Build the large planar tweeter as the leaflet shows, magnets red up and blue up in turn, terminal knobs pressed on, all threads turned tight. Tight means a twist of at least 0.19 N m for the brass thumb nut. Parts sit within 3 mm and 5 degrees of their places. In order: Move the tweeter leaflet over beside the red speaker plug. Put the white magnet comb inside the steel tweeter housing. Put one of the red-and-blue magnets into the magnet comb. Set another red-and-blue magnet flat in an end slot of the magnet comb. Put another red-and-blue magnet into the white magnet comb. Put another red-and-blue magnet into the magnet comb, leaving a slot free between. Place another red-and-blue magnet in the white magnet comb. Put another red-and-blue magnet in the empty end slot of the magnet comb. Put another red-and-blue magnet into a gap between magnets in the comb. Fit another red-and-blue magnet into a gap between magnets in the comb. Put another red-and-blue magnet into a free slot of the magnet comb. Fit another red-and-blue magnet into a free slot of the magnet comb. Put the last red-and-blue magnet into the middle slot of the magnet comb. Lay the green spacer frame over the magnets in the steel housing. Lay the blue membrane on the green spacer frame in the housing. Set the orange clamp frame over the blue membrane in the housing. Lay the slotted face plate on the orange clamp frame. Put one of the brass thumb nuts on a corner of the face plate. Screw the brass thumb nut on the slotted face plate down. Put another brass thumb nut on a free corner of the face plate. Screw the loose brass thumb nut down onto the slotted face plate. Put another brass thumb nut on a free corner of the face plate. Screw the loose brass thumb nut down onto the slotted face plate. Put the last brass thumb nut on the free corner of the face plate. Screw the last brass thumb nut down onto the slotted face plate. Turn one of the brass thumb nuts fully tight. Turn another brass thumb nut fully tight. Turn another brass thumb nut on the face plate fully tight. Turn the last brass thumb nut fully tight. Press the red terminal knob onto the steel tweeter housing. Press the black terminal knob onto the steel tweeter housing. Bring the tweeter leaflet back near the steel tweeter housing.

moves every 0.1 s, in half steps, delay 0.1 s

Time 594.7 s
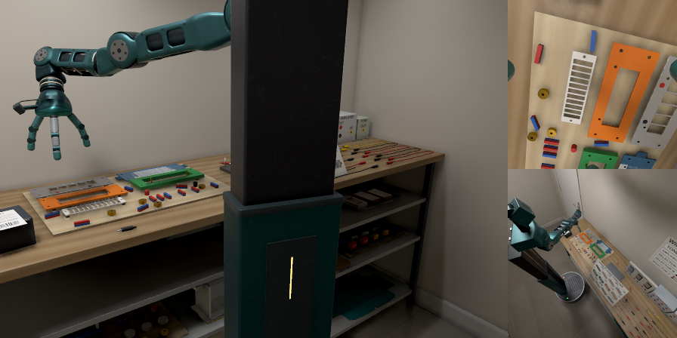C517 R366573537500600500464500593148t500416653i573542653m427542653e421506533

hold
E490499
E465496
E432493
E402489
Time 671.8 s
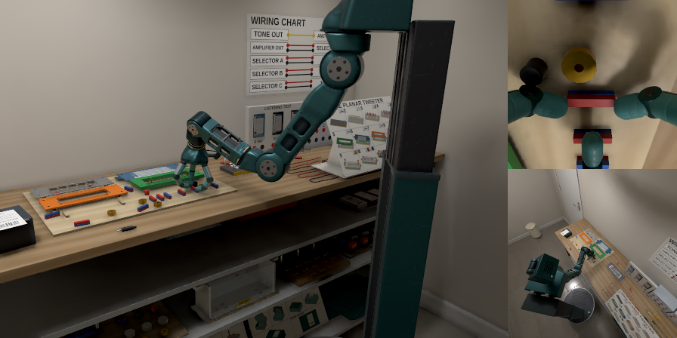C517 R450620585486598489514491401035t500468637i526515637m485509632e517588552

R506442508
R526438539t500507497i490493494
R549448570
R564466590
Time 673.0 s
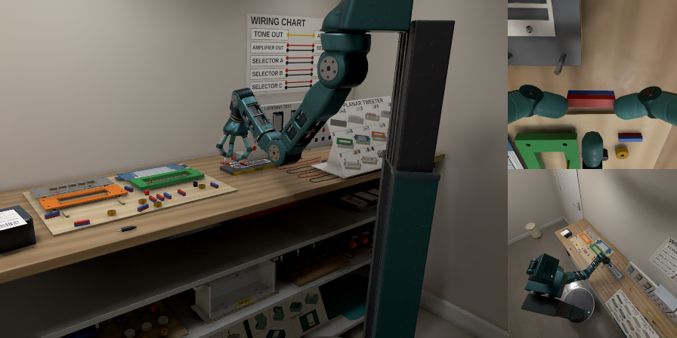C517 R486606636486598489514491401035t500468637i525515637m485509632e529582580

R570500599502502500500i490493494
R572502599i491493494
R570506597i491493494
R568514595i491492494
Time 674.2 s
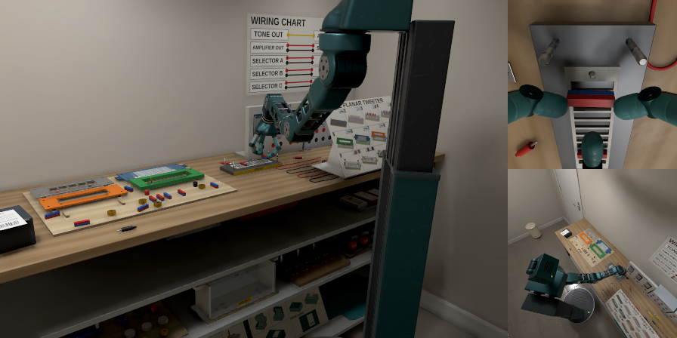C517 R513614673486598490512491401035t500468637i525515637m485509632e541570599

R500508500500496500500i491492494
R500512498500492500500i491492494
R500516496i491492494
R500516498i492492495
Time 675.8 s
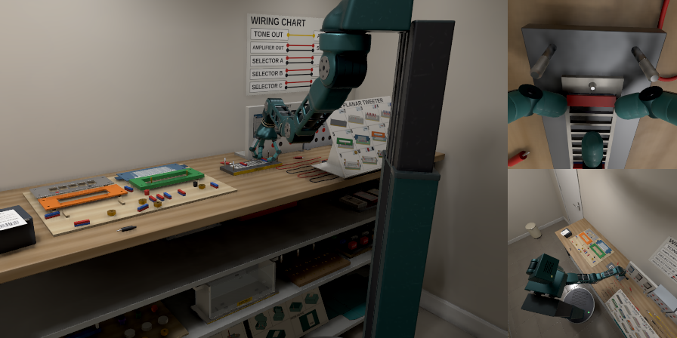C517 R513619672486598489516491402038t500466639i527515637m484509632e542570599

Rt500497505i503502501m496502500
Rt500498502
Rt500497502
R500504500t500496501
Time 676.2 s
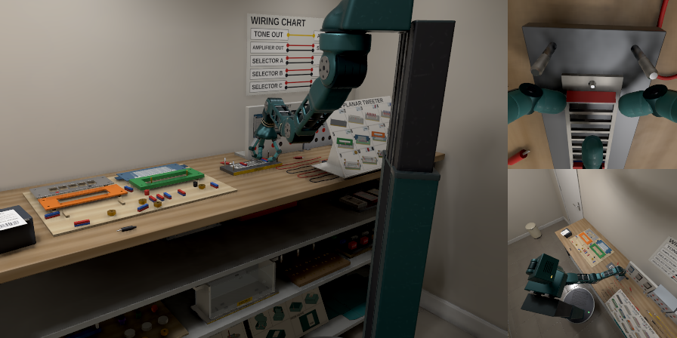C517 R513618672486598489516491402043t500466641i529517638m481511632e542570599

Rt500498499
hold
Rt500499497
Rt500498499
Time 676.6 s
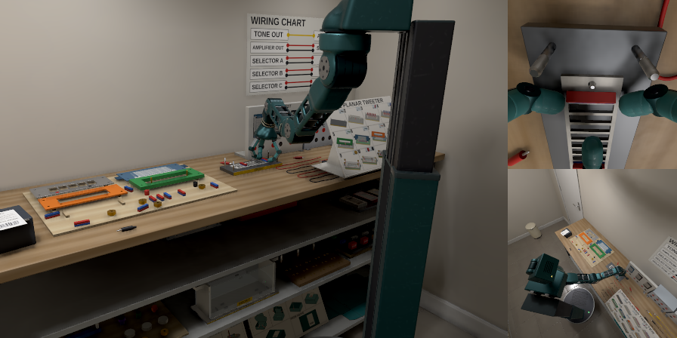C517 R513619672486598489516491402044t500465640i529517638m481511632e542571599

hold
Rt500500502i501500502m494503503
Rt500501502
Rm495503502
hold
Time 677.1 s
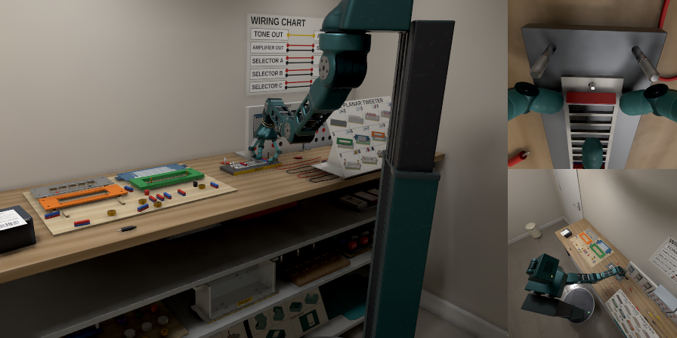C517 R513618672486598489516491402049t500464640i530517640m476514635e542570599

Rt500501500
R500500498t500501499
R500492498t500502497
R500486500t500501498
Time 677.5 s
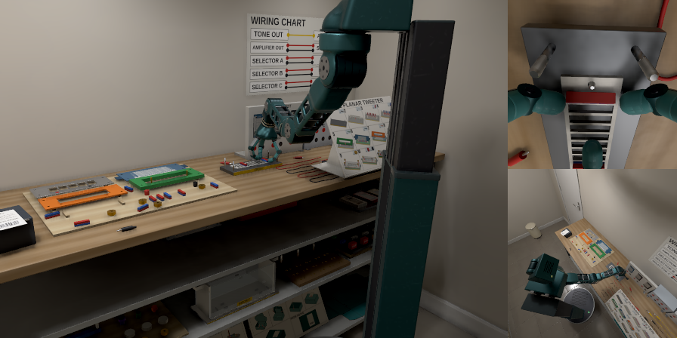C517 R513618672486598489516491402049t500466640i530517640m475515635e542570599

R500488502t500500499i500500499m498501503
R500494500t500499501m497502504
R500498500m497502503
Rm498501502
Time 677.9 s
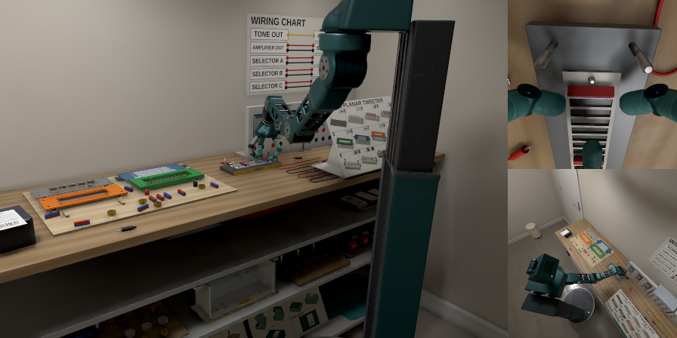C517 R513616672486598489516491402051t500466639i530517639m472516638e542570599

R500496500t500501499i499499499m499500500
R498472498
R494448490500496500500m500500499
R479436465496490502500
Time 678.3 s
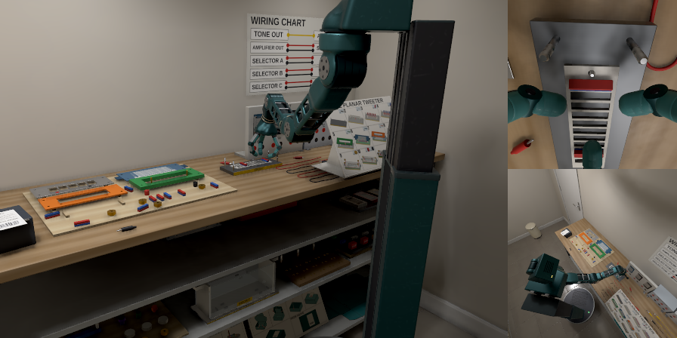C517 R512611672486598489517491402050t500467638i529517638m471516638e541569600

R461440435492484502500
R447456416490478502500
R440474406490476502500
R438490400488476504500
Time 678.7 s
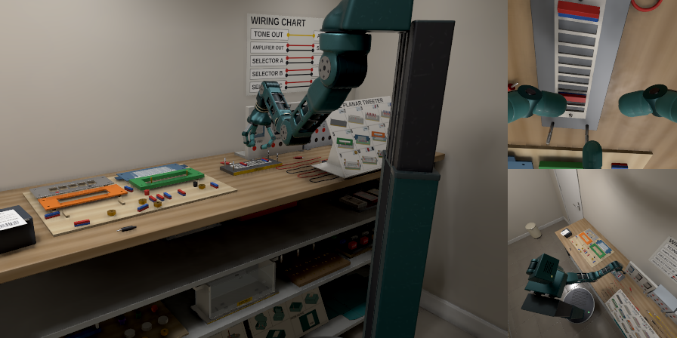C517 R502601655487597482531487406050t500467638i529517638m471516638e537573595

R438498400488474504500
R438500400488474504500
R438502402488474506500
R438502402486476509500
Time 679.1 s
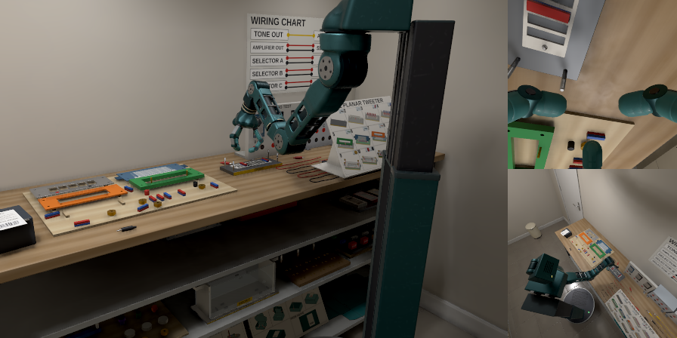C517 R489600633487595472549482415050t500467638i529517638m471517638e532578586

R440502402486476509500
R440500402488476508500
R440500402488476508500
R440502402488476508500
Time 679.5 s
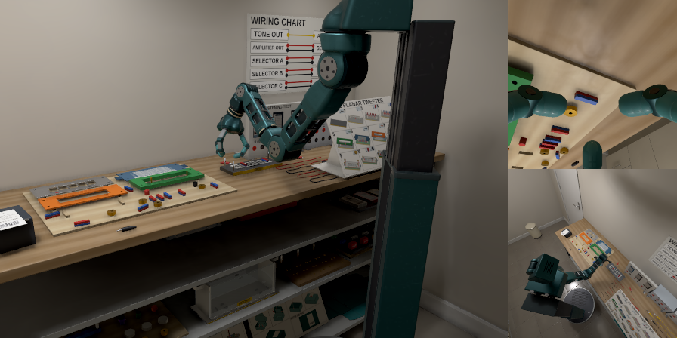C517 R475600612488592462564478427050t500467638i529517638m471517638e527582578

R440500404488478510500
R440500404488478510500
R440500404488478510500
R440500404488478512500
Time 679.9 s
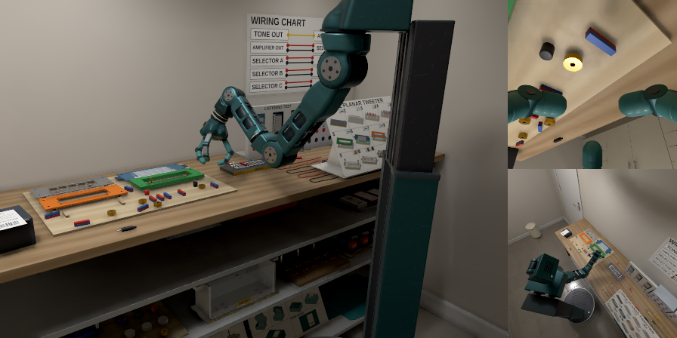C517 R462600590489587453578478441050t500467638i529517638m471517638e522584571

R440502404488478512500
R440502402488478512500
R440500402489478514500
R440500404489480514500
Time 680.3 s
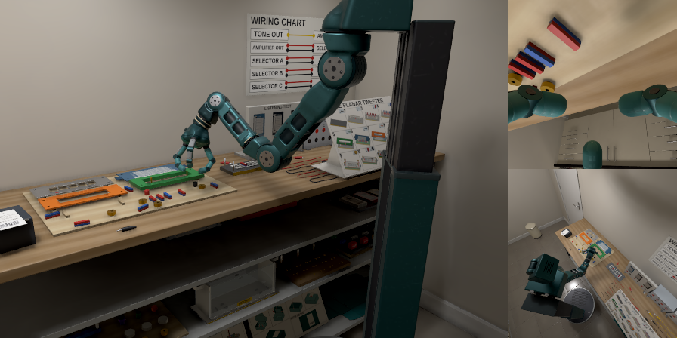C517 R449600569490582444588482457050t500467638i529517638m471517638e518585563

R440500404489480514500
R442500406491482514500
R446500412491484514500
R455500428490486512500
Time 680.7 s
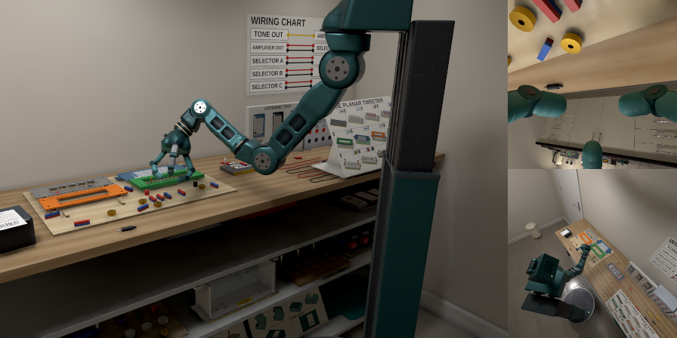C517 R437600548491577437595488471050t500467638i529517638m471517638e513584556

R468500449494490510500
R483500477
R496500494498500502500
hold
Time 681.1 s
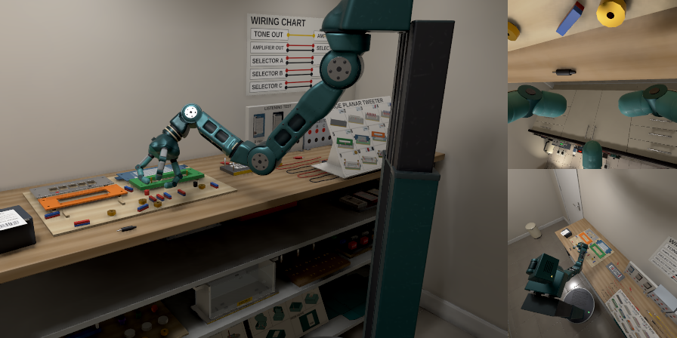C517 R432600541490574434597491476050t500467638i529517638m471517638e511583554

hold
B500500499
B502500489
B505500472
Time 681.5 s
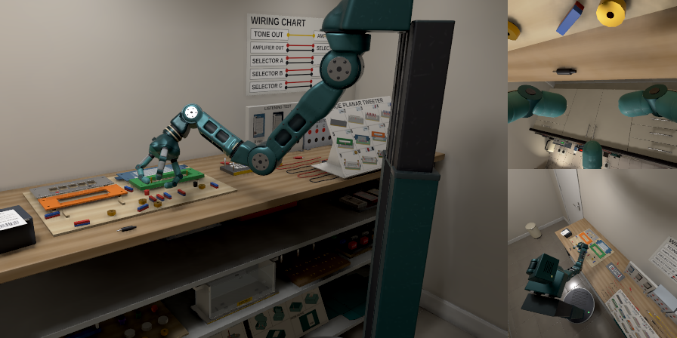C517 R432600542489574434596491475050t500467638i529517638m471517638e511583555

R500500504 B508500455
B510500445
R498500504 B510499444
B508500452
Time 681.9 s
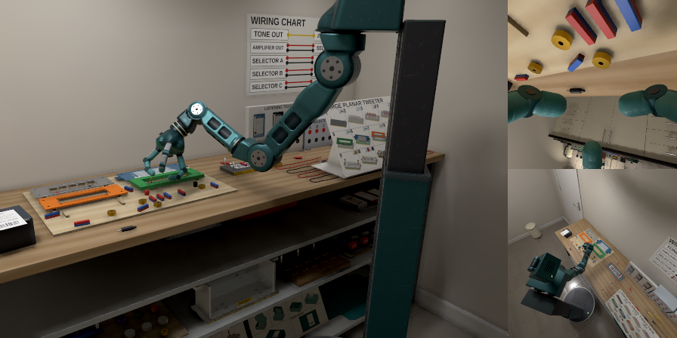C517 R431600566480574436592491461050t500467638i529517638m471516638e512583566

B505500468
B502500486
R500498494 B501500491
B501500482
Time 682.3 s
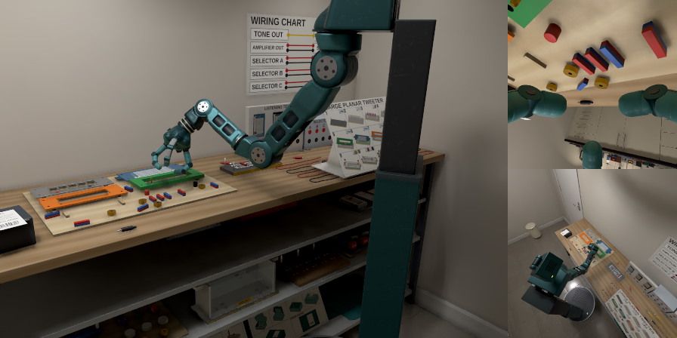C517 R433600576475574438589491455050t500467638i529517638m471517638e513583571

R500502500 B502500466
R502502506 B503500452
B504500442
B505500434
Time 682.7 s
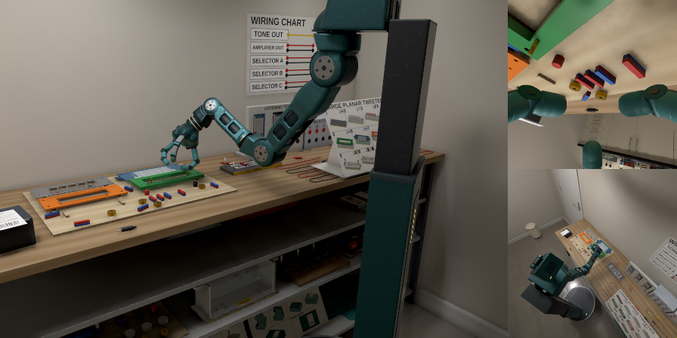C517 R438600595467574441582491443050t500467638i529517638m471517638e517583579

B505500429
R500500500 B505500426
B505500426
R501498502 B505500428
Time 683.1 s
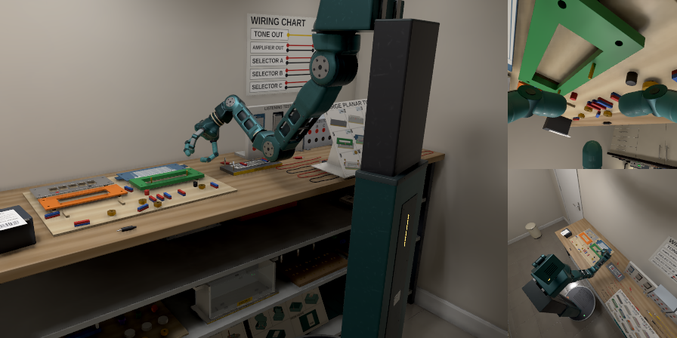C517 R453600624455574450568491427050t500467638i529517638m471517638e526583592

B504500434
B504500442
B503500453
R497500497 B502500465
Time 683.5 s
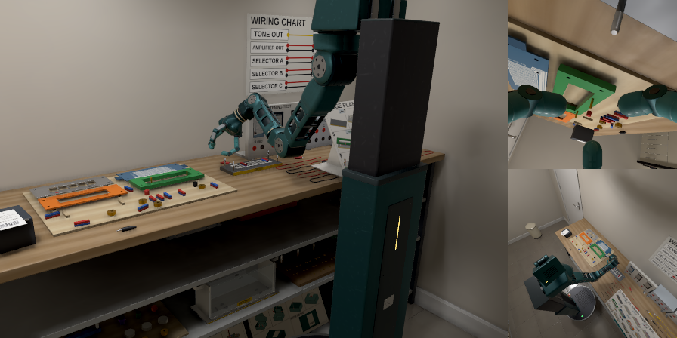C517 R470600646447574459553491416050t500467638i529517638m471517638e536583600

B501500479
hold
R497500497
hold
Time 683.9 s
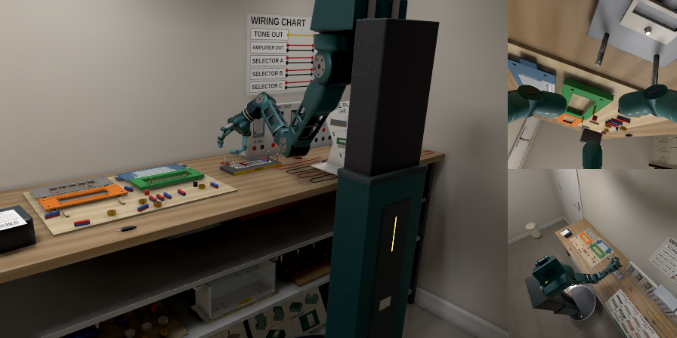C517 R474600649446574461550491414050t500467638i529517638m471517638e538583602

hold
hold
hold
R527500500497504497500
R557500500494508495500
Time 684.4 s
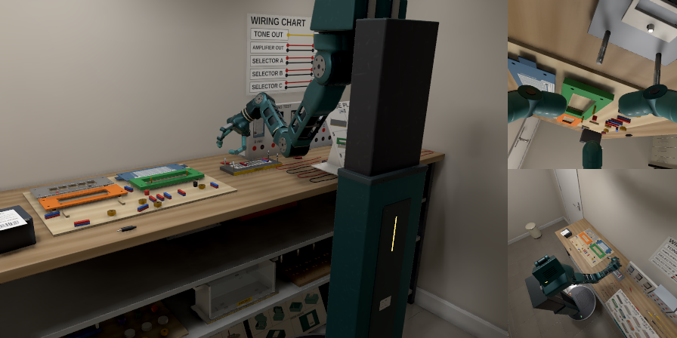C517 R474600649446574461550491414050t500467638i529517638m471517638e539584601

R584500503491510495500
R601500508490514493500
R609500520487516491500
R604500534485516489500
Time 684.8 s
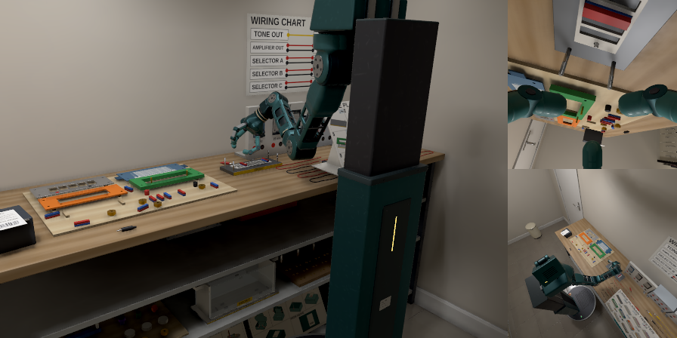C517 R490600650445574461542485411050t500467638i529517638m471517638e545586601

R588500558485516489500
R571504577488516489500
R553516588488514489500
R540532584490514491500
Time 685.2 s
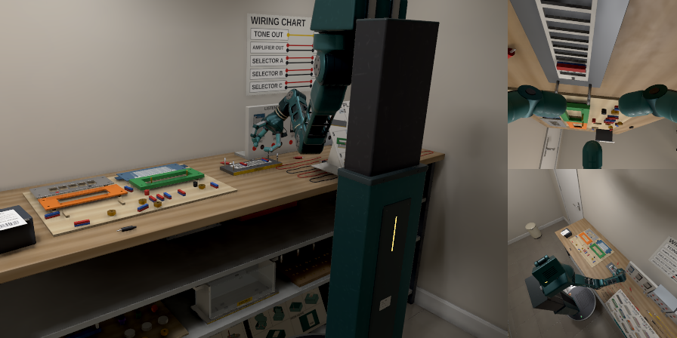C517 R511601664446574460528471408050t500467638i529517638m471517638e554578612

R523542555
R510544528500504497500
R500528508
R499508501501502499500
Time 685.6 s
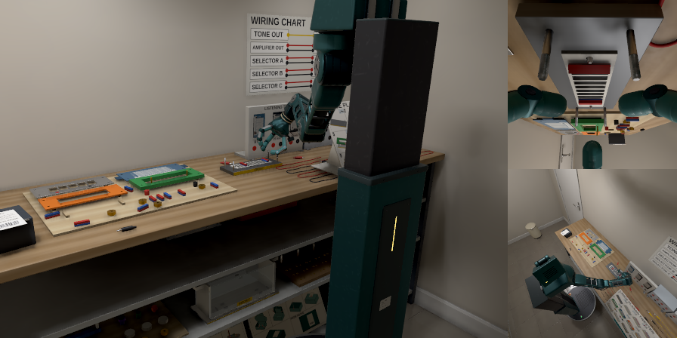C517 R515609675446574459522466409050t500467638i529517638m471517638e555573617

hold
hold
R494508497
R491516495501498499500
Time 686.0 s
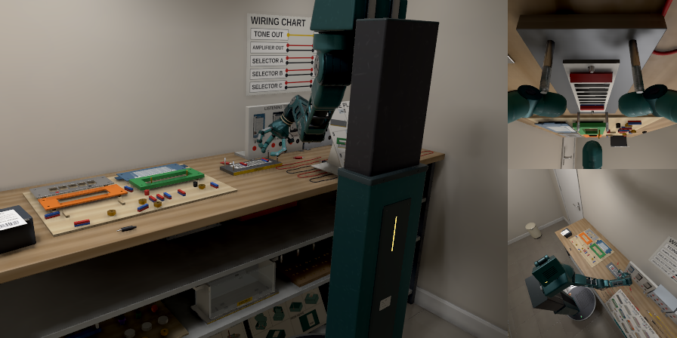C517 R515610675446574460521466408050t500467638i529517638m471517638e555574616

R493520496
R499520499
R500520500
R500520500
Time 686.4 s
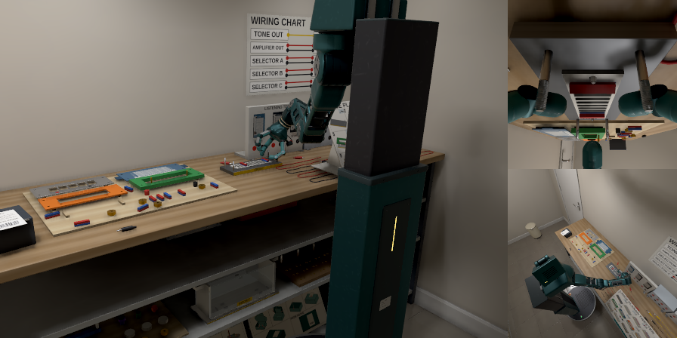C517 R514614674447575460522467408050t500467638i529517638m471517638e554575616

R500512500
hold
hold
Rt500502498i498499498m502499498
Rt500508498i493496498m507496498
